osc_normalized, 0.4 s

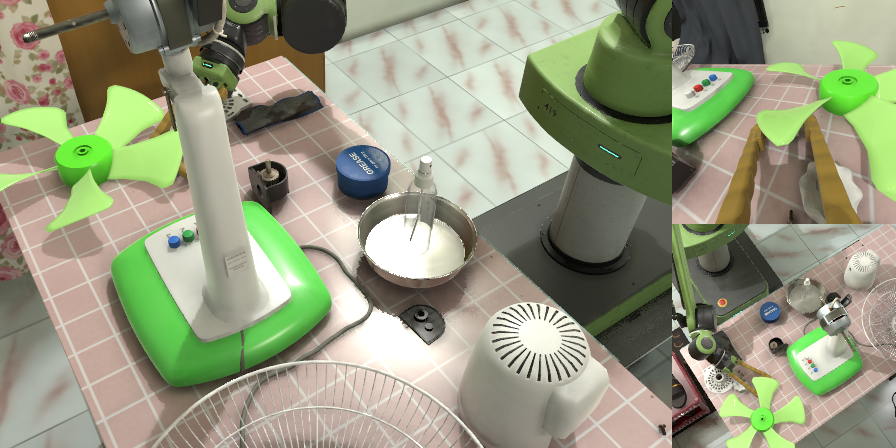R 832 -194 19, 76 43 -48, 50 -87 0, 53. Camera 1014 554 643, -37 -59 -72, -85 53 0

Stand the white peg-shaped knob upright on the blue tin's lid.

[0.004, 0.001, -0.001, 0.000, 0.000, 0.000, 0.33]
